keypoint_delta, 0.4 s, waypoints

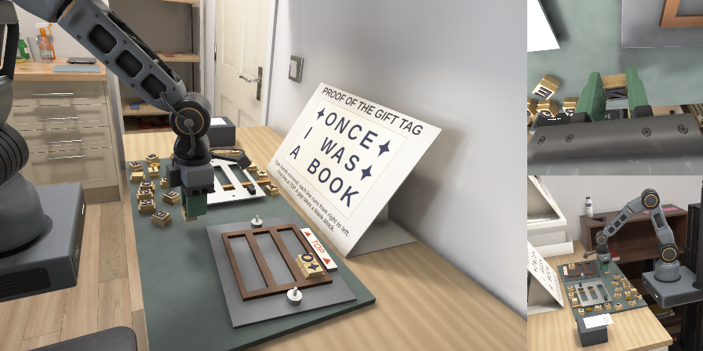R -115 353 546, 0 100 0, 46 0 -89, 27. Base. Camera 421, 4 45 89, 100 -8 0

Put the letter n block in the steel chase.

R590484471487499476510499522 B500500500
